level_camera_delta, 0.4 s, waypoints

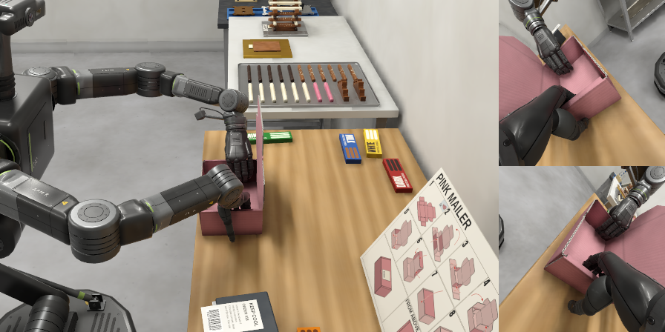R -43 875 1083, 15 99 -4, 2 4 100, 65, tips 15 7 124, 21 85 125, 4 87 125, -13 88 121, -28 90 109. L -43 875 1315, 5 100 1, -6 0 100, 4, tips 16 -40 122, 21 -58 124, 4 -59 123, -12 -61 120, -28 -60 109. Base. Camera 896, 0 54 84, 100 0 0

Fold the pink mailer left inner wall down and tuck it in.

R499512498497500501503t500500500i502506500m500500500r500500500l500500500 L501500497500500488496t503472486i499515494m500506498r500501500l500503500 B500500500
